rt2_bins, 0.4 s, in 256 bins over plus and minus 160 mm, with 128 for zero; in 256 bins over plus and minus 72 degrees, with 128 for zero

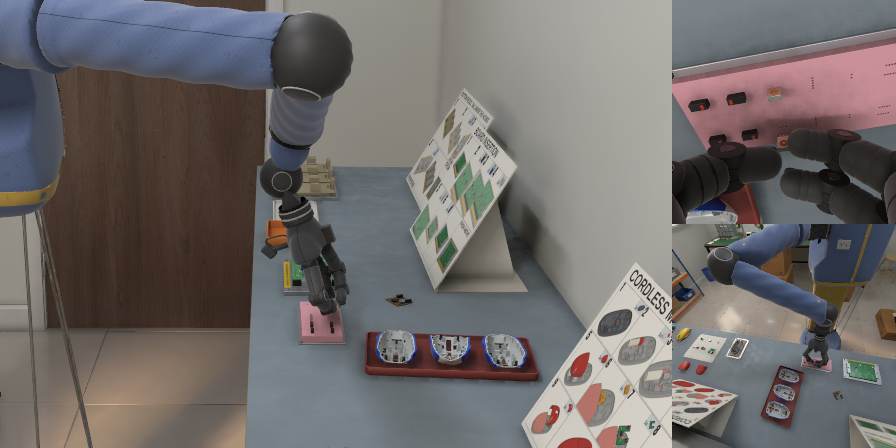R 662 -164 824, 38 -5 -93, 33 94 8, 1, tips 0 -13 159, 15 12 161, -15 8 159. Base. Camera 327 -2058 1554, 17 94 -29, 99 -17 2

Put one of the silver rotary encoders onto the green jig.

0 132 179 144 127 136 170 255 128 128 128 128 128 128 128 128 128 128 128 128
